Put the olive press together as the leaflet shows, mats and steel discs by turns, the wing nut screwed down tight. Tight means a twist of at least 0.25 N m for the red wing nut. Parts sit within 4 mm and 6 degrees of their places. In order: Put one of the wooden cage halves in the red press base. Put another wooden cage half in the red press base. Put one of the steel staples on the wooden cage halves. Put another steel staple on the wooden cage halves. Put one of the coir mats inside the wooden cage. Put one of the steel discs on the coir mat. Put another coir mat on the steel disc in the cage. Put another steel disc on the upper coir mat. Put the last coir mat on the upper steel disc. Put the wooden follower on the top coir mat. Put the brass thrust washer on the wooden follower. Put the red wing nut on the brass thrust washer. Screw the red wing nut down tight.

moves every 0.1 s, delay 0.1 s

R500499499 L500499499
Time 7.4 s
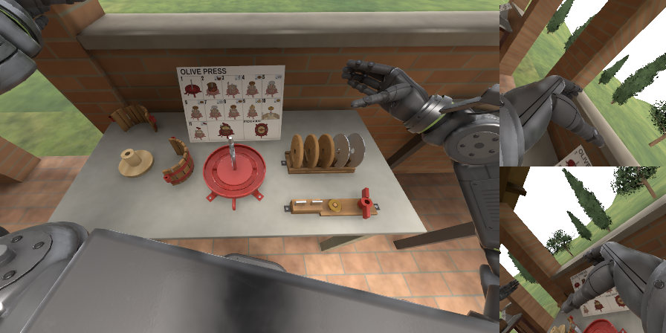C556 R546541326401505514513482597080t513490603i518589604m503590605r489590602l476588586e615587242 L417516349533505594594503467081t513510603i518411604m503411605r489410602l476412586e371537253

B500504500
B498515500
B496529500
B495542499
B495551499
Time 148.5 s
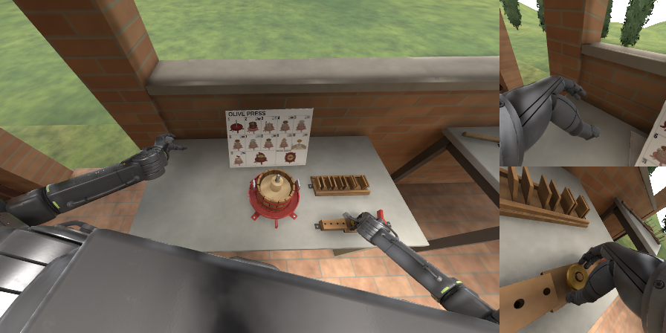C556 R614684300500600500578500562049t512506605i520568605m505569605r492534555l482533550e610597224 L427621361542566562579507439063t513498604i520424605m506423605r492466556l482467550e378575266

Rt500505500i500495500m500495500
Rt500505500i500501500m500495500
Rt501500500
Rt500503500i499498500m500499500
Rt500508499i499495500m500498499r500500499l500500499
Rt500514498i499493499m500496498r500500497l501500498
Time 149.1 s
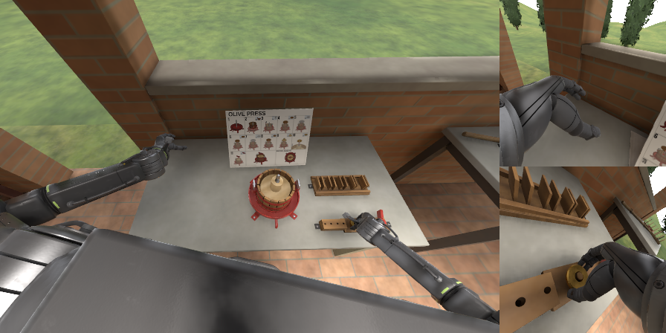C556 R614684300500600500578500562041t513510605i520564605m505563605r492534554l482533549e610597224 L427621361542566562579507439063t513498604i520424605m506423605r492466556l482467550e378575266

Rm500495498
Rt501513499i500493499m500493499l501500498
Rm500493499r500500498l500500498
Rr500500498
Ri499493499r500500498l500500498
hold
R499498499r500500498l500501498
R499494499
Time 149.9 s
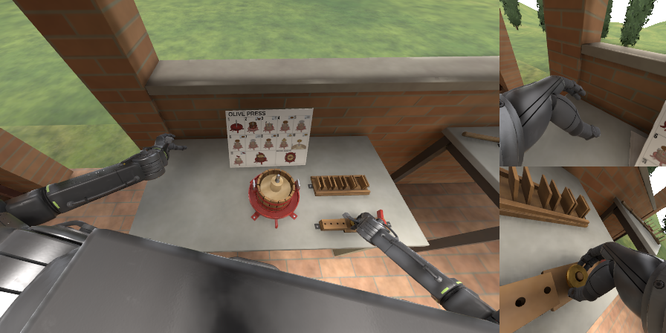C556 R614684300500600500578500562040t512510605i520563605m505563605r492533550l482533545e610597224 L427621361542566562579507439063t513498604i520424605m506423605r492466556l482467550e378575266

R500487499
R500477499r499501499l500501499
R500470499
R500469499
R500475499
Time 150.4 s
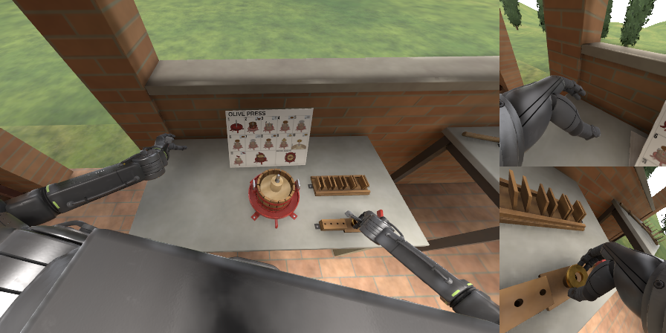C556 R614676300500600500578500562040t513510605i520563605m505563605r491534548l482535544e613592222 L427621361542566562579507439063t513498604i520424605m506423605r492466556l482467550e378575266

Rt501514498r500501499
hold
R500498499
hold
hold
R494496501500497500500
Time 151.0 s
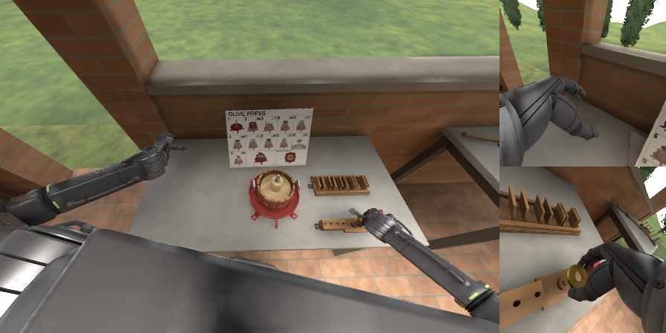C556 R614671300500600500578500562039t513510605i520563605m505563605r491535547l482535543e615590221 L427621361542566562579507439063t513498604i520424605m506423605r492466556l482467550e378575266

R485491505500493500500e502497504
R470483511500487500500e502497506
R456477516500481500500e502498509
R445472520500477500500
R440469521500474500500
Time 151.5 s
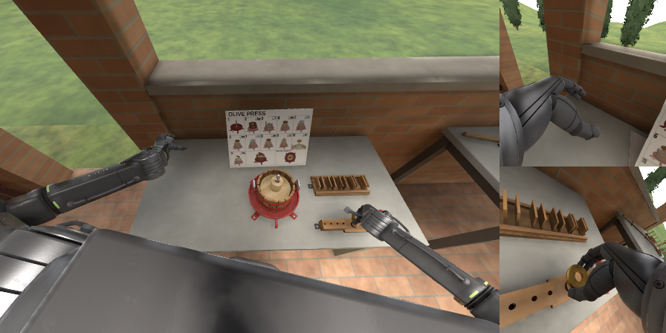C556 R603666304500600500567500574039t513510605i520563605m505563605r491535547l482535543e615589224 L427621361542566562579507439063t513498604i520424605m506423605r492466556l482467550e378575266

R438468522500473500500
R438467522500473500500
R438467522500473500500
R438467522500473500500e492508529
R438467522501473500500
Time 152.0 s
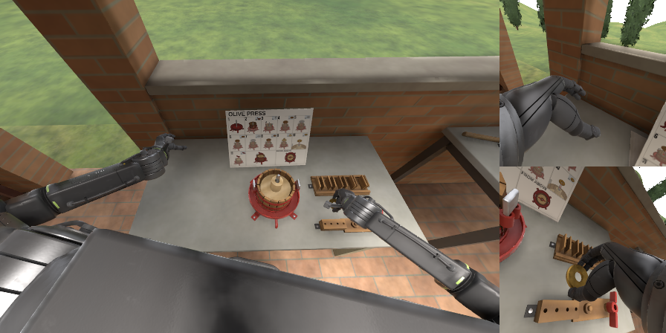C556 R577652313501600500534500594039t513510605i520563605m505563605r491535547l482535543e613593232 L427621361542566562579507439063t513498604i520424605m506423605r492466556l482467550e378575266

R438467523500473501500
R438467523500473501500
R438467522500472501500
R438467522500472500500
R438467522500473500500e477501549
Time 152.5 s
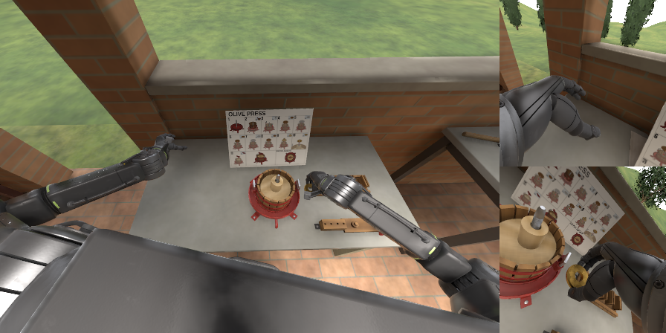C556 R551639323501600500494500600039t513510605i520563605m505563605r491535547l482535543e606597249 L427621361542566562579507439063t513498604i520424605m506423605r492466556l482467550e378575266

R439468522500473500500e474497551
R443471521501475501500e473495547
R457484515500481501500
R474498508500489501500
R489504503
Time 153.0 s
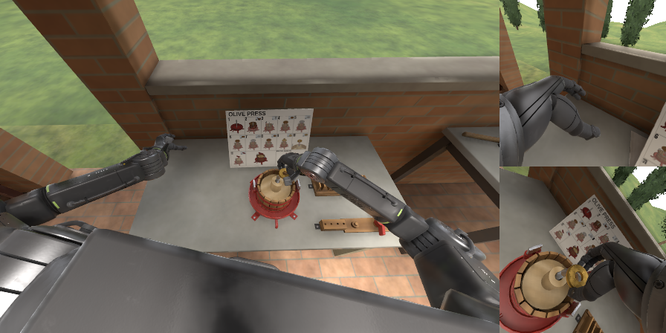C556 R527628332502600500460500592039t513510605i520563605m505563605r491535547l482535543e596596266 L427622361542566562579507439063t513498604i520424605m506423605r492466556l482467550e378575266

R497503500501498501500
R501501499
hold
hold
hold
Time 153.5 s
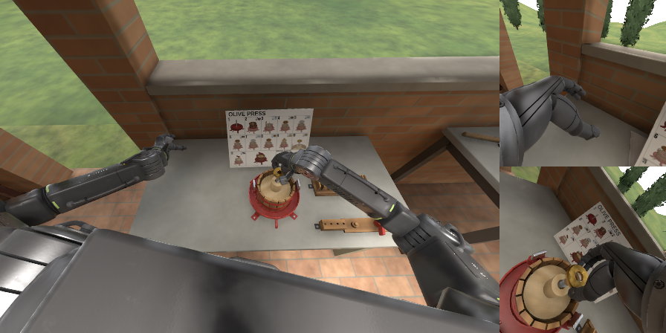C556 R526629333501600501457500590039t513510605i520563605m505563605r491535547l482535543e595596266 L427622361542566562579507439063t513498604i520424605m506423605r492466556l482467550e378575266

R501503499
R501507498
R501511498501500500500
R501513498
R501513499
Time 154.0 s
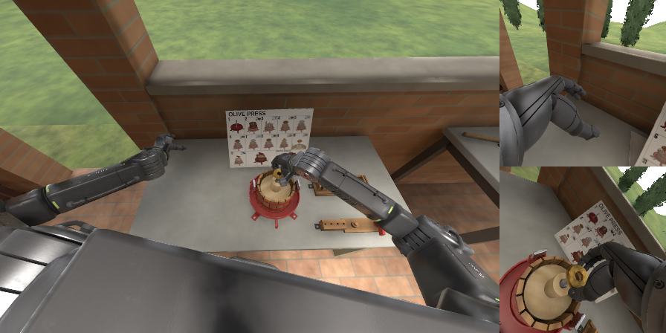C556 R526633332501600501457499590039t513510605i520563605m505563605r491535547l482535543e595598265 L427622361543566562579507439063t513498604i520424605m506423605r492466556l482467550e378575266

R501513499
R501513499
R501514499
R501514499
R501515499
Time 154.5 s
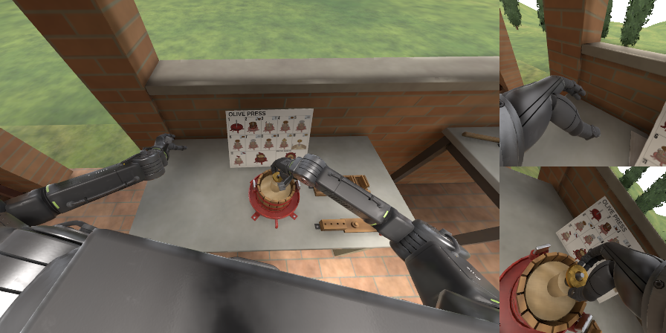C556 R526639333501600502457499590039t513510605i520563605m505563605r491535547l482535543e594600263 L427622361542566562579507439063t513498604i520424605m506423605r492466556l482467550e378575266

R501515498
R501514498
R501511498
R500507499
hold
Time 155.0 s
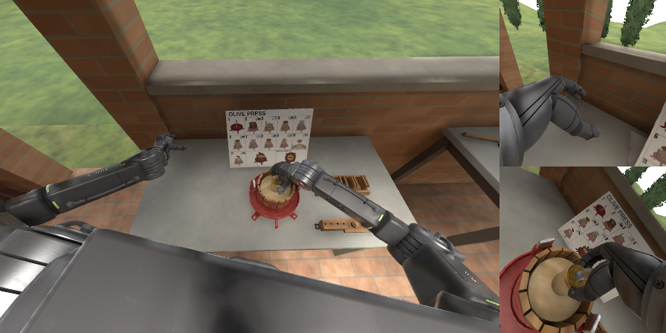C556 R526645333501600502457499590039t513510605i520563605m505563605r491535547l482535543e593601262 L427622361542566562579507439063t513498604i520424605m506423605r492466556l482467550e378575266

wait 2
Rt500510499i499495499m500495498r500501500
R501500498t500503500i500498500m500498500
Rt500499500i500501500m500501500r500499500
Rt500499500i500502500r500499500
Rt500499500i500502500m500502500
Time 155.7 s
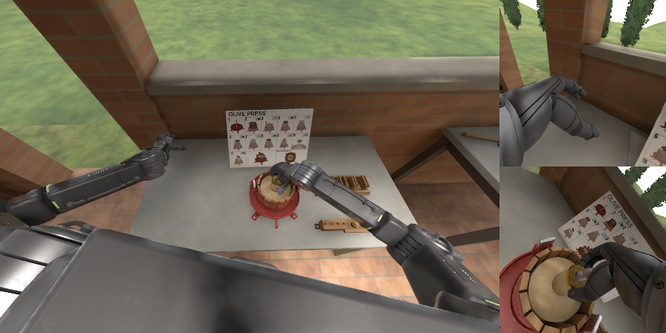C556 R526645333501600502457499590042t512509605i520564605m505563605r492535547l482535543e593601262 L427622361543566562579507439063t513498604i520424605m506423605r492466556l482467550e378575266

R501498499t500498500i500502500m500503500
R501494499t500495500i500507500m500508500r500500501l500500501
R501488499t500494500i500509500m500511500l500499503
R502477499500501501500t500497500m500508500r500499505
R505470497500502501500t500502500i500501500m500501500r500499504l501498503
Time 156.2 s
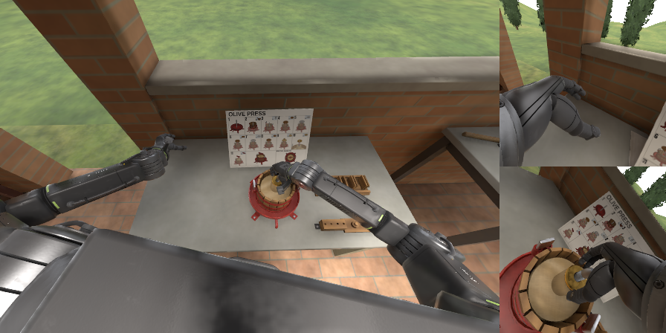C556 R526643332501600502457499590056t512504605i520573605m505573605r492535549l482534545e594601262 L427622361543566562579507439063t513498604i520424605m506423605r492466556l482467550e378575266

R519474493502508504500i500498500l501499503
R535486488503514507500t500503500m500497500r500500502l501499502e527493472
R554501483505521511500e535494452
R565510479506526513500r500500502l500500502e536492440
R571516477507529514500r500500502
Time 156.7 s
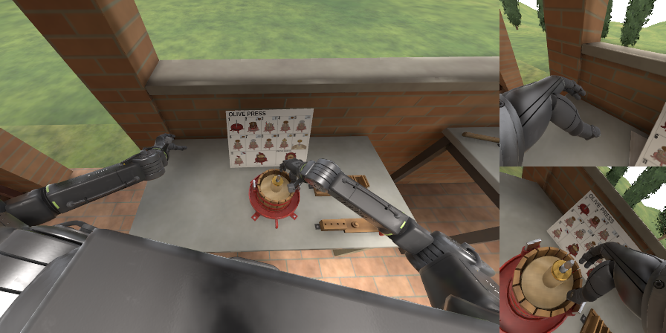C556 R538636329492600506475492596052t513506605i520572605m505572605r492534553l482532548e605598249 L427622361543566562579507439063t513498604i520424605m506423605r492466556l482467550e378575266

R573518476507530515500
R573519476507530515500r500500501
R573519476507530514500
R573519476507530514500
R573520476507531514500
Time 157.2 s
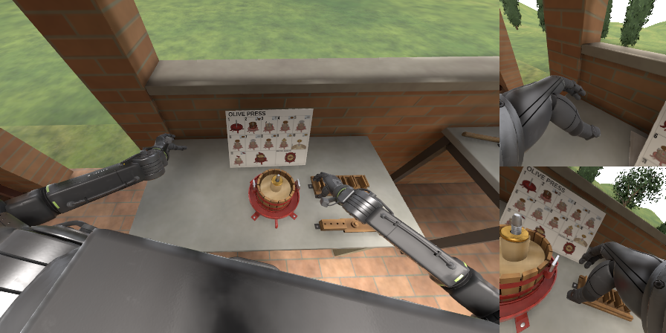C556 R568643320477595523521482596052t512507605i520572605m505572605r492534555l482533550e614591223 L427622361543566562579507439063t513498604i520424605m506423605r492466556l482467550e378575266

R573520476507531514500e498493455
R572520476507531514500
R572520476507531514500
R572520475507531514500
R572521475507531514500
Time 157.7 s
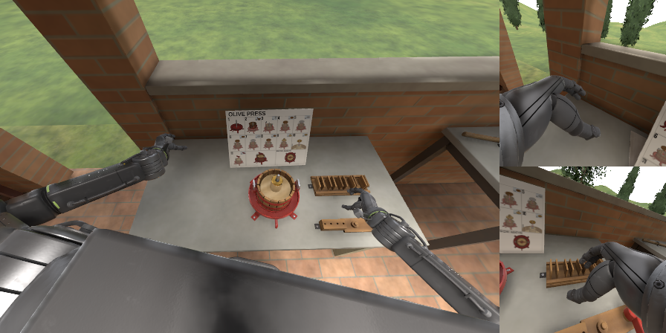C556 R598651312472585544564483575052t512507605i520572605m505572605r492534555l482533550e611591205 L427621361543566562579507439063t513498604i520424605m506423605r492466556l482467550e378575266

R572521474507531514500
R572521474507531514500e478519485
R570521475507531514500e481518493
R561523479506527512500
R549525482505522510500
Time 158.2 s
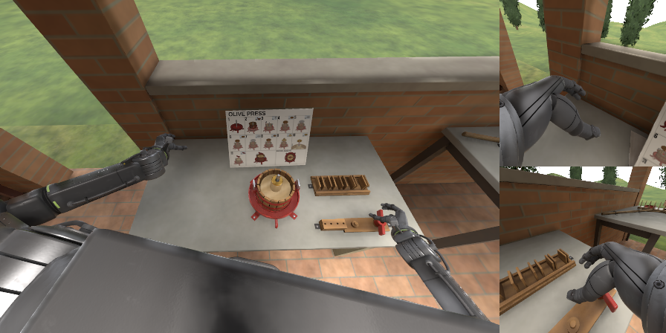C556 R629659303478574563592494539052t512507605i520572605m505572605r492534555l482533550e603597200 L427621361542566562579507439063t513498604i520424605m506423605r492466556l482467550e378575267

R530525489503515506500
R514522493501508503500
R504515497
hold
hold
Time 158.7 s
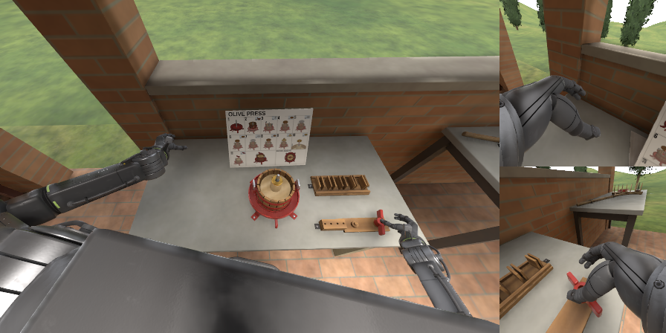C556 R639667300483571569597500524052t512507605i520572605m505572605r492534555l482533550e598603202 L427621361542566562579507439063t513498604i520424605m506423605r492466556l482467550e378575267

hold
hold
R500503499
R500507499
R500515499
